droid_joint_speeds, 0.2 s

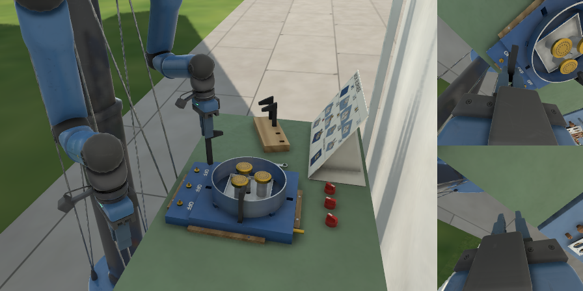R joints 23 -12 125 0 -113 -93, 328 -322 182, 0 0 -100, 94 -35 1, 24. L joints -23 -35 141 -2 -103 85, 219 162 187, 6 0 -100, 88 -47 5, 12. Torso joints 831. Base. Camera 832 -678 768, -48 71 -52, 83 55 -1

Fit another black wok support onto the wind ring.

[0.01, 0.00, -0.01, 0.00, 0.00, -0.01, 0.75, -0.99, 0.26, -0.14, -0.02, -0.07, -0.26, 1.00, 0.000, 0.000, 0.000, 0.00]
